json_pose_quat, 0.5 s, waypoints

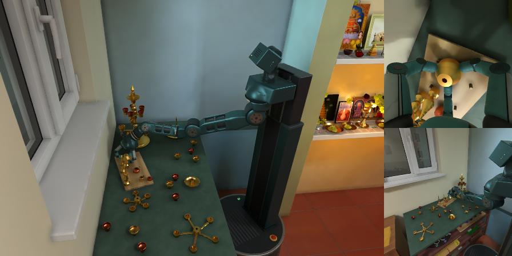R 696 -344 17, 25 -4 -97, -93 24 -26, 47, tips 0 -31 138, 28 16 138, -28 16 137. Base. Camera 980 967 1019, -41 -75 -51, -89 46 3
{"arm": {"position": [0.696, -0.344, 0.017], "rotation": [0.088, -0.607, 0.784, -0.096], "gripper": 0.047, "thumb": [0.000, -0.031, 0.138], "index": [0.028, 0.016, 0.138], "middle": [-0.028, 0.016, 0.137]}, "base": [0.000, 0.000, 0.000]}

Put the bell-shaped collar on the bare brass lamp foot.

{"arm": {"position": [0.672, -0.333, 0.045], "rotation": [0.088, -0.609, 0.783, -0.095], "gripper": 0.032, "thumb": [0.000, -0.022, 0.133], "index": [0.013, 0.008, 0.131], "middle": [-0.013, 0.008, 0.131]}}
